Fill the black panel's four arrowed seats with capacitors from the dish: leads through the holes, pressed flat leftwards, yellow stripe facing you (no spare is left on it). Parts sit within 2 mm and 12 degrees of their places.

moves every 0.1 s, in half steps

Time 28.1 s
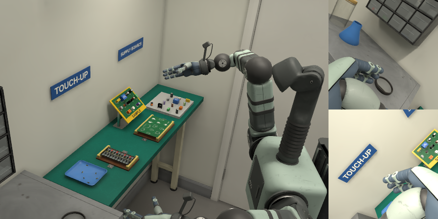C530 R522645571415512448458543580081t513490603i518589604m503590605r489590602e589614517 L500702451449512585585490552081t513510603i518411604m503411605r489410602e551648381

R503498501 L503500501
B502498499
B506492498
R501502502 B512483496
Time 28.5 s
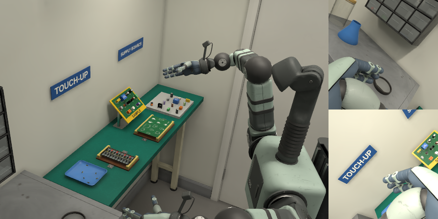C530 R521644572415512449458543580081t513490603i518589604m503590605r489590602e588614519 L499702452449512585585490552081t513510603i518411604m503411605r489410602e550648383

B518474493
L498500510 B523466491
B528459489
B531454488
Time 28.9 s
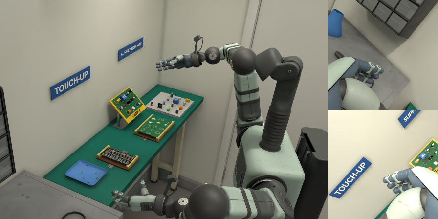C530 R514645593413512451461543581081t513490603i518589604m503590605r489590602e580614534 L488702473452512587586490549081t513510603i518411604m503411605r489410602e538648400

B534450487
B536448486
B538446485
B538445485
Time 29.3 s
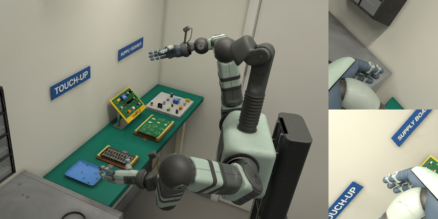C530 R506645617412512455464543583081t513490603i518589604m503590605r489590602e569614559 L476702499455512589588490546081t513510603i518411604m503411605r489410602e521648427

B537446486
B536447486
B533452487
B530456489
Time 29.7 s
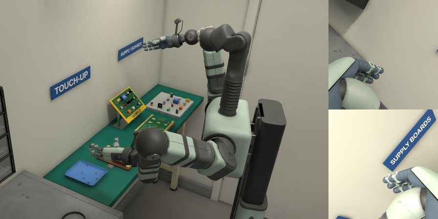C530 R497645650410512459467543584081t513490603i518589604m503590605r489590602e559614585 L461702533459513590590490542081t513510603i518411604m503411605r489410602e506648454

B526463491
B521470492
R503496493 B515478494
B510486496
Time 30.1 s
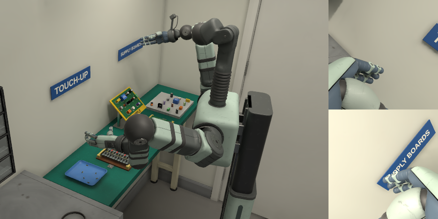C530 R493645666409512461469543585081t513490603i518589604m503590605r489590602e553614601 L455702549461513591591490540081t513510603i518411604m503411605r489410602e497648471

hold
hold
hold
Lm500501500 B500499500
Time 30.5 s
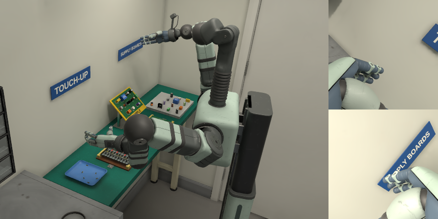C530 R494644665409512461469543585081t513490603i518589604m503590605r489590602e553614603 L455702549461512591591490540081t513510603i518411604m503411605r489410602e496648473

Li498500500m500513500r500507501
Li497500500m500540488r500532497
Li496500500m501546471r501553476
Li497500500m502535460r502546460
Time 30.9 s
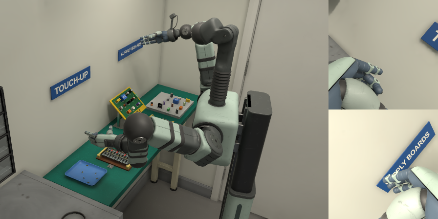C530 R493645666409512461469543585081t513490603i518589604m503590605r489590602e552614603 L455702550462513591591490540068t513510603i515411604m503448594r490443598e496648474

Lm502516469r501523459
Li499500500
Lr501500490
Lr501500496
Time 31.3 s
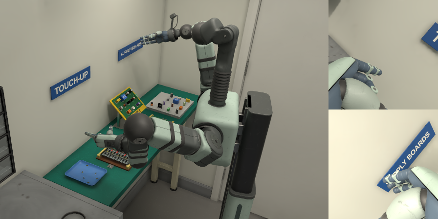C530 R493645666409512461469543585081t513490603i518589604m503590605r489590602e552614603 L455702550461512591591490540061t513511603i513411604m505464563r491466557e496648474

Rm500499500 Lm500500499
Ri498500500m500487500r500493501 Lr500500499
Ri497500500m500460488r500468497
Ri496500500m501454471r501447475
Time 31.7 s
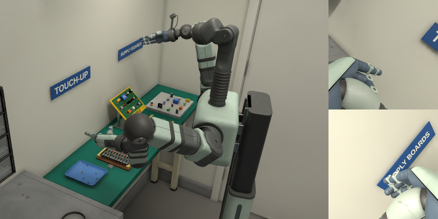C530 R493645666409512461469543585073t513490603i516589604m503562600r489569602e552614603 L455702550461512591591490540061t513511603i513411604m505464562r492466555e496648474

Ri497500500m502464460r502455458
Rm502484469r501477462
Ri499500500r501495479
hold
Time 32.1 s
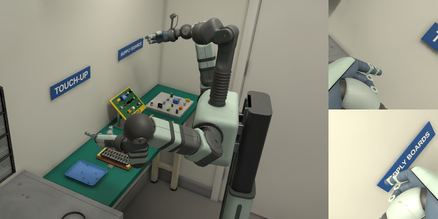C530 R493645666409512461469543585061t513490603i513589604m505536563r491533560e552614603 L455702550461512591591490540061t513511603i513411604m505464562r492466555e496648474

Rr501500495
R500504500504496495500t500503501i500497501e506498506 L501500504495504503500t500497501i500503501
R494512499512488485500t500506501i500494501e518494512 L498502516486514512500t500493501i500506501
R492518498517480479500t500509499i500491498r500500499e522494519 L498504523478520517500t500491499i500509498
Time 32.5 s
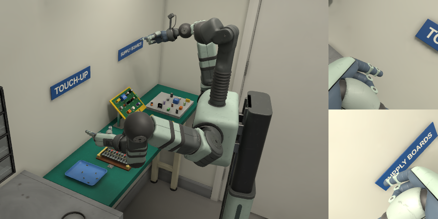C530 R492646666411519458468541585056t513492604i513586605m505536563r492534556e554613604 L455702551465515592593495536056t513508604i513414605m505464562r492466555e496648475

R489520498519478475500t500510494i500490493e508498519 L497506524476522518500t500490494i500510493
R489520498519480475500t500511489i500490489 L495504525476524518500t500489489i500510489
R488522496519480475500t500511488i500491489 L492504524476522518500t500489488i500509489
R491522494519478478500t500510491i500491493 L494506523476522518500t500490491i500509493
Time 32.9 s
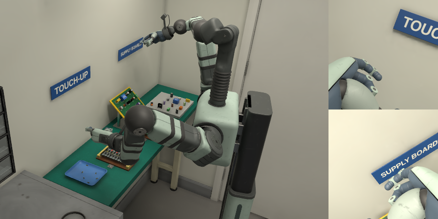C530 R490653665426543448460535585032t513508593i513570593m505536563r492534556e554613608 L453704558479530593597516517032t513492593i513430593m505464562r492466555e496644479

R493522493518476481500t501510496i501490497 L497506524477522520500t501490496i501510497
R497520492517474482500t501510498i501490499e501500523 L497502524479522519500t501490498i501510499
R499520491514472481500t501510500i501490500e504500524 L496502522478522517500t501490500i501510500
R501522490514472481500t501509500i501490500e493504522 L498504518476522518500t501491500i501510500
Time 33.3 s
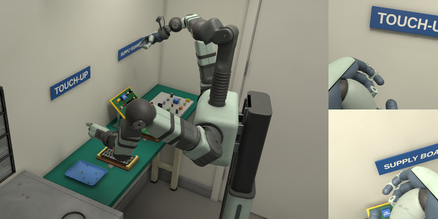C530 R489658663445559441448531579015t514520591i514558592m505536563r492534556e553613612 L452706563489544589595531496015t514480591i514442592m505464562r492466555e496642484

R498524489516472480500i501495500e495504518 L498504516476524518500i501505500
R498524489515472483500i501495500e498502518 L494506513478524517500t501496500i501505500
R501522487514470486500i500499500 L493506512479524519500t500499500i500501500
R506524487513468487500t500501498i501493497m500500498r500500498e492504520 L496504512479524519500t500500498i501507497m500500499r500500499
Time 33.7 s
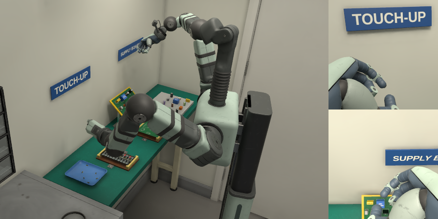C530 R489663661464570439437530572007t515525591i515553592m505536563r492534556e552614616 L451708565497556583589540476007t515475591i515447592m505464562r492466555e496640489

R506526487511468488500t500498500i500499500m500501500r500500499e500504522 L499504513476522518500t500503500i500501500m500499500r500500501
R507526486511468488500t500501500e496504519 L499504513476522518500t500499500r500500501
R507524486510468486500t500503499i500498500m500500501e495504518 L496504512479524519500t500497499i500502500r499500500
R506526484510466486500t501511495i502491495m500500498r500501498e496504519 L497506509479524519500t501489495i502509495m500500498r500500498
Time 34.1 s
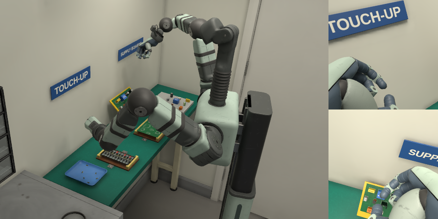C530 R491670657490579439423532555004t515526590i515549591m505537563r492534555e551615620 L450710568502571571574546452005t515474590i515451591m505463562r491466556e497638494

R506526484509466489500t500502500i500501500m499500500r500500501e491508518 L496506505478524517500t500498500i500499500m500501500r500500499
R509528484507466493500e488508518 L495504503479526516500
R511528483506464494500m500500501e493506519 L495506503481526518500r500500501
R511528483506464494500e491508518 L497508502481526518500m500500501
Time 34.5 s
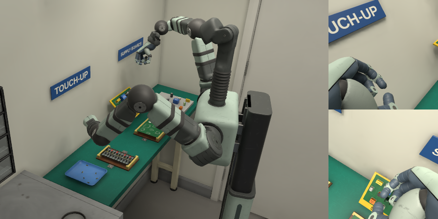C530 R493676654510582444413534534004t515528590i515551591m505537562r492534556e550616624 L449712569504581558557546432003t515472590i515449591m505464562r492466555e496637499

R511528483507464493500e491508516 L497506502481526518500
R511530483506464494500e491508516 L496506501481526518500
R512530482502464496500 L496506501479526516500
R512530482502464496500 L494508499479526516500
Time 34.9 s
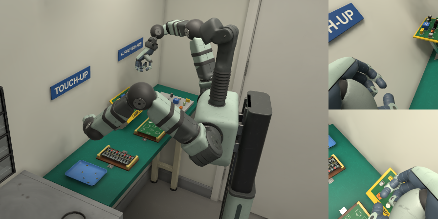C530 R496683651528583451408537511004t515527590i515552591m505537562r492534556e548617627 L448714569504590544536540416004t515473590i515448591m505464563r492466555e496637504

R511530483502464499500e489510517 L493508497481526515500
R511532483502464499500 L494508494481528515500
R511532483502464499500 L494508494481530515500
R511532483500462500500e483512514 L494508494483530514500
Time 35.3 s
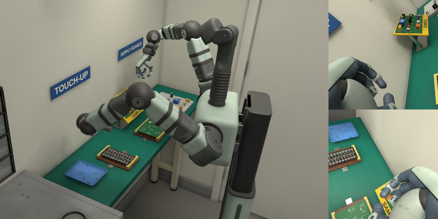C530 R498690648541583462409538485004t515527590i515552591m505537562r492534556e545620628 L446716568501595530512530405004t515473590i515448591m505464563r492466555e495639508

R511532483498464501500e489512519 L493510493483528514500
R511534483497464502500e479514516 L493510493483528514500
R511536483495464503500e479516516 L493510493483528514500
R509536484495464503500e482516517 L493510493483530514500
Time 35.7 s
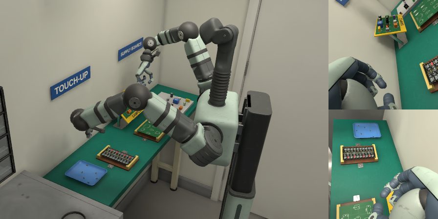C530 R500698645548583472416535460004t515527590i515552591m505537562r492534556e542622631 L443719566496598518489517402004t515473590i515448591m505464563r492466555e493643512

R509536484496464505500 L493512493483532511500
R509538484494464506500 L492512491485532510500
R506538484493464507500e478520517 L492512491485532510500
R506540484491466508500e482520519 L493512490485532510500
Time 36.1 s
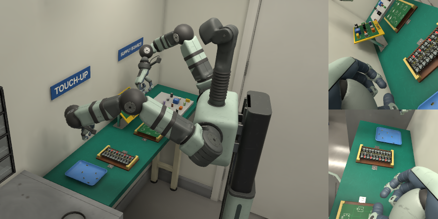C530 R502707643550584481428529436004t515527590i515552591m505537562r492534556e537626634 L441722564491599507464503407004t515473590i515448591m505464563r492466555e489649515

R507542486491466508500 L496512493485532510500
R507544486491466508500 L496514493487532509500
R506546484491466508500e474528515 L496514493487534506500
R504552485489466509500e476532518 L496516493488536503500
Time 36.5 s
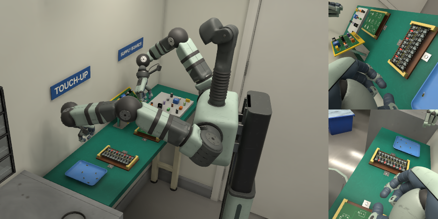C530 R503717640549586488446519418004t515527590i515552591m505537562r492534556e531631636 L439725563486599500442492419004t515473590i515448591m505464563r492466555e486657516

R504558485489468512500 L497516492489534502500
R503564486487468513500 L499518491488534503500
R502568484486468514500 L500518493488534503500
R503568486487470513500e469550523 L505518497490536499500
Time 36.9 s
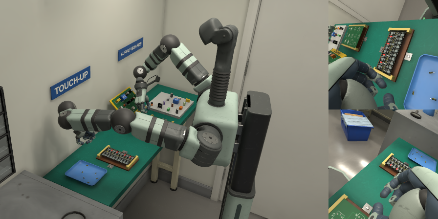C530 R503732637543590490465506406004t515527590i515552591m505537562r492534556e523640639 L438729562484599495423484438004t515473590i515448591m505464563r492466555e482670517

R505562489488474511500e477546523 L506520498492536496500e497544517
R504556492493482507500 L510522501494536494500e501538523
R502552496498492504500 L513522501494536494500e503546529
R501536497 L514524500496536493500
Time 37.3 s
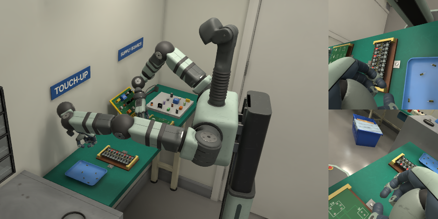C530 R503744636540591490476500403004t515527590i515552591m505537562r492534556e518650642 L439734563487599495409485462004t515473590i515448591m505464563r492466555e482679521

R502514496 L517528501499536491500
R502502496 L522532504502536489500e508538531
L525536505503534486500e512540536
L525538505503532486500e518554541
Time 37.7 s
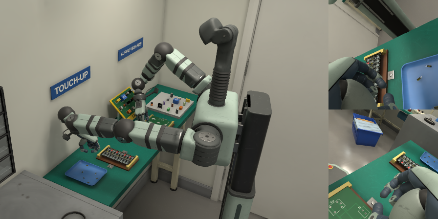C530 R503745636540591490476500403004t515527590i515552591m505537562r492534556e518651642 L442741564494600498402494484004t515473590i515448591m505464563r492466555e484687528

L522540504504528488500e522552543
L519540504502520492500e522532536
L516540499502510499500e510522522
L511530495e507524510
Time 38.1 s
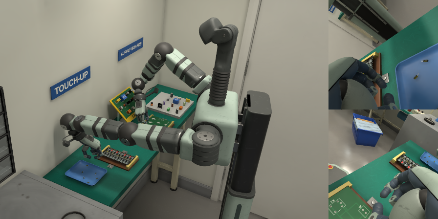C530 R503745636540591490476500403004t515527590i515552591m505537562r492534556e517651642 L446751566500600500400500499004t515473590i515448591m505464563r492466555e487695535

L507514493
L508504494500500500500
hold
hold
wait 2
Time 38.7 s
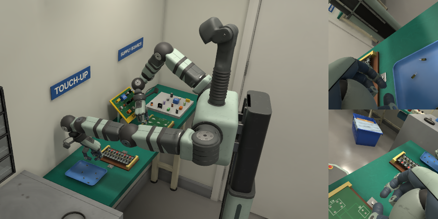C530 R503745636540591490476500403004t515527590i515552591m505537562r492534556e517651642 L446752565500600500400500499004t515473590i515448591m505464563r492466555e488697535

R502496496 L506496494e501508502
Le501510502
L507498493
R502498496
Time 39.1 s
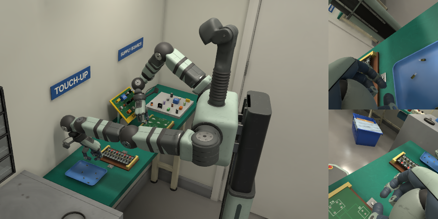C530 R503745636540591490476500403004t515527590i515552591m505537562r492534556e518651642 L446752565500600500400500499004t515473590i515448591m505464563r492466555e489700536

hold
hold
L506502494e482452488
L510510486e473412477
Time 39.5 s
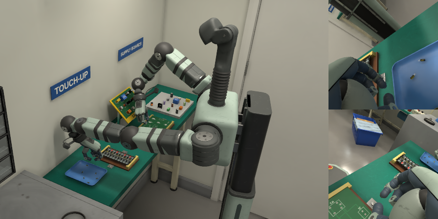C530 R503745636540591490476500403004t515527590i515552591m505537562r492534556e517651642 L446752565500600500400500499004t515473590i515448591m505464563r492466555e488697535

L514514478e479426476
R503498498 L517520474e484468477
L517524474
L512518478
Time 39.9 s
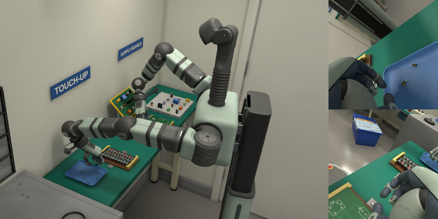C530 R503745636540591490476500403004t515527590i515552591m505537562r492534556e518651642 L448757561500600500400500499004t515473590i515448591m505464563r492466555e484685530

L508510487
hold
hold
hold
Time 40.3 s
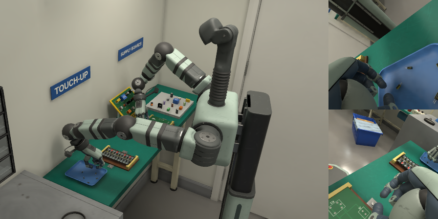C530 R503745636540591490476500403004t515527590i515552591m505537562r492534556e518651642 L448758559500600500400500499004t515473590i515448591m505464563r492466555e484684529

L506500494
L506500491
L507500488
L508502487
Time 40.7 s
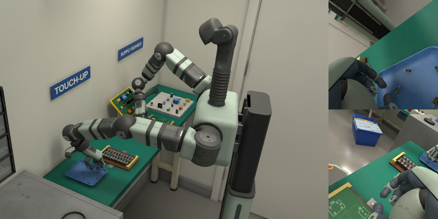C530 R503745636540591490476500403004t515527590i515552591m505537562r492534556e518651642 L449759558500600500400500499004t515473590i515448591m505464563r492466555e484683528

L508502487
L508502490
L506504491
L504506492
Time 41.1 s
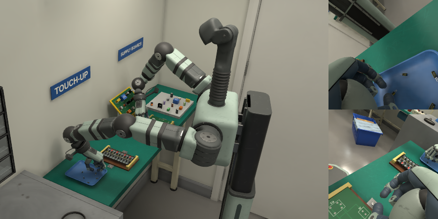C530 R503745636540591490476500403004t515527590i515552591m505537562r492534556e518651642 L450760556500600500400500499004t515473590i515448591m505464563r492466555e483681527

L504508495
L505506497
L503504498
L503502498
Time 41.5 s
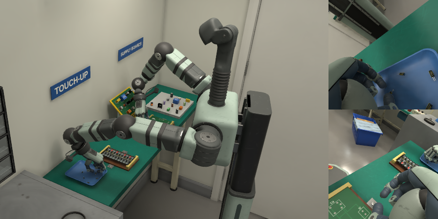C530 R503745636540591490476500403004t515527590i515552591m505537562r492534556e518651642 L450761556500600500400500499004t515473590i515448591m505464563r492466555e483682527

L503502498
L503502498
L503504498
hold
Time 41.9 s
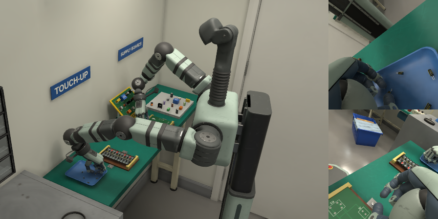C530 R503745636540591490476500403004t515527590i515552591m505537562r492534556e518651642 L450762556500600500400500499004t515473590i515448591m505464563r492466555e483683527

L502502496
L502504496
L503504498
L503502498
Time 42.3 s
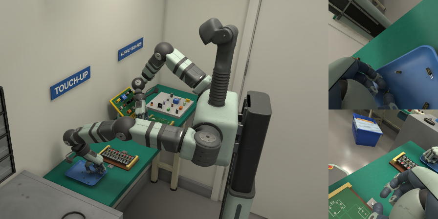C530 R503745636540591490476500403004t515527590i515552591m505537562r492534556e518651642 L450763556500600500400500499004t515473590i515448591m505464563r492466555e483684527

L503502498
L503504498
hold
L503498498
L502498496
hold
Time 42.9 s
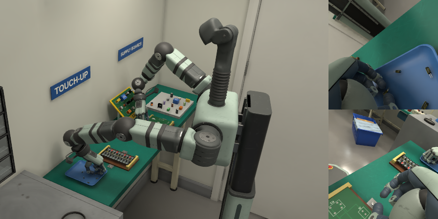C530 R503745636540591490476500403004t515527590i515552591m505537562r492534556e518651642 L450764556500600500400500499004t515473590i515448591m505464563r492466555e483685527

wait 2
Li499500501
hold
L504498499
L507498500
L507498500
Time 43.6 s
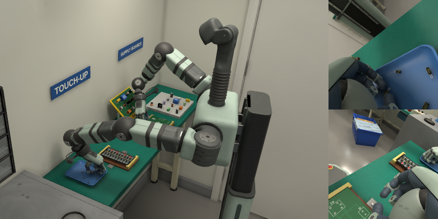C530 R503745636540591490476500403004t515527590i515552591m505537562r492534556e518651642 L450764556500600500400500499004t515473590i515449592m505464563r492466555e483684527

L507500500
hold
hold
hold
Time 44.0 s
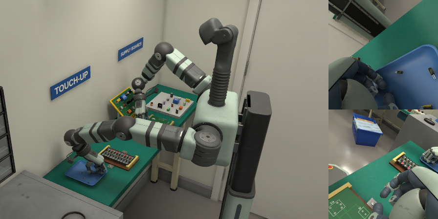C530 R503745636540591490476500403004t515527590i515552591m505537562r492534556e518651642 L451764557500600500400500499004t515473590i515449592m505464563r492466555e483684527

hold
Li500499500
L504500499
Li500498500
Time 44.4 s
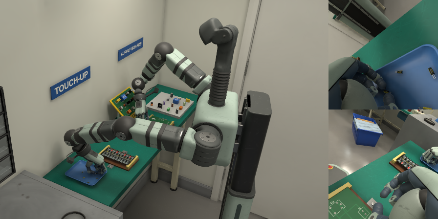C530 R503745636540591490476500403004t515527590i515552591m505537562r492534556e518651642 L451764557500600500400500499004t515473590i515449591m505464563r492466555e483684527

L503500498
hold
Li499499501
hold
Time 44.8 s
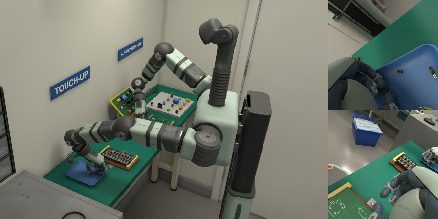C530 R503745636540591490476500403004t515527590i515552591m505537562r492534556e518651642 L451764557500600500400500499004t515473590i515448591m505464563r492466555e483684527

hold
hold
hold
Lt500496500i500503501
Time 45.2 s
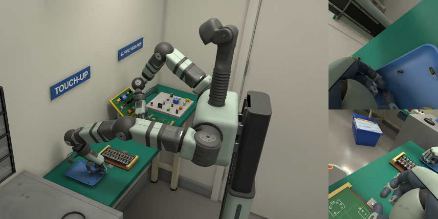C530 R503745636540591490476500403004t515527590i515552591m505537562r492534556e518651642 L451764557500600500400500499004t515473590i515448591m505464563r492466555e483684527

Li501504500
Lt500496500i501505500
Lt500497500i501505500
Lt500497500i500505500
